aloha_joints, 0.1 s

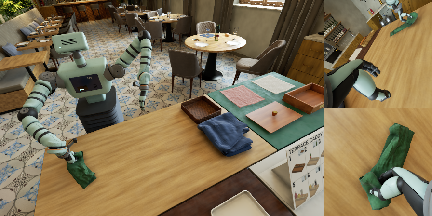R joints 82 32 -81 59 130 -106 67, 496 -120 45, -79 -13 -60, 59 10 -80, 4, tips 16 32 104, 18 49 105, 4 47 104. L joints 27 137 -50 143 72 -9 45, 325 361 181, 0 0 -100, -96 29 0, 48, tips 12 -9 105, 18 -70 105, 4 -70 105. Torso joints 242. Base. Camera 1218 313 853, -77 16 -62, 25 97 -6
[0.476, 2.393, -0.867, 2.504, 1.263, -0.164, 0.794, 0.60, 0.012, -0.009, 0.105, 0.018, -0.070, 0.105, 0.004, -0.070, 0.105, 1.424, 0.552, -1.420, 1.036, 2.261, -1.846, 1.168, 0.04, 0.016, 0.032, 0.104, 0.018, 0.049, 0.105, 0.004, 0.047, 0.104, 0.242, 0.000, 0.000, 0.000]

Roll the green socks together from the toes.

[0.475, 2.393, -0.867, 2.504, 1.263, -0.162, 0.792, 0.60, 0.012, -0.009, 0.105, 0.018, -0.070, 0.105, 0.004, -0.069, 0.105, 1.433, 0.451, -1.429, 0.837, 2.357, -1.967, 1.105, 0.00, 0.018, 0.067, 0.083, 0.016, 0.026, 0.093, 0.004, 0.037, 0.099, 0.242, 0.000, 0.000, 0.000]
